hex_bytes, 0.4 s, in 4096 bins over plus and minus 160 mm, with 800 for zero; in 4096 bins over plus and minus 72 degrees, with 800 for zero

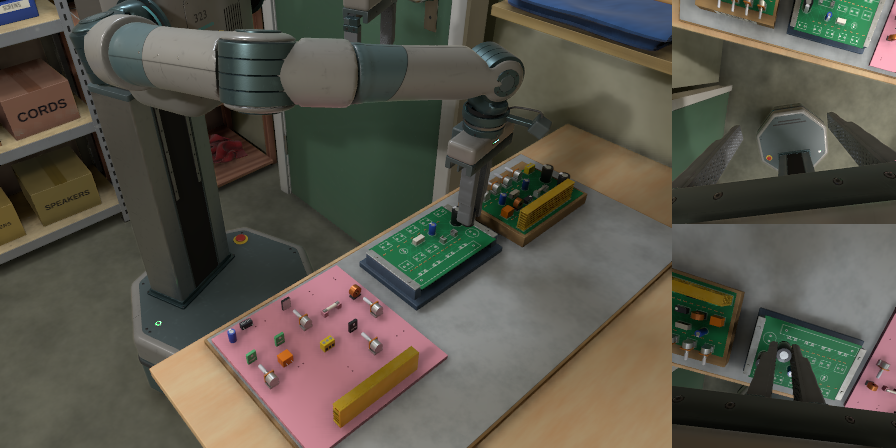R 215 641 803, -1 100 0, -65 0 -76, 20. L 53 489 1034, 0 100 0, -47 0 -88, 128. Base. Camera 753, -2 64 77, 100 2 0

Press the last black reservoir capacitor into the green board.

7FF7558057FB7F77B3FF5800800800800800800000800800800
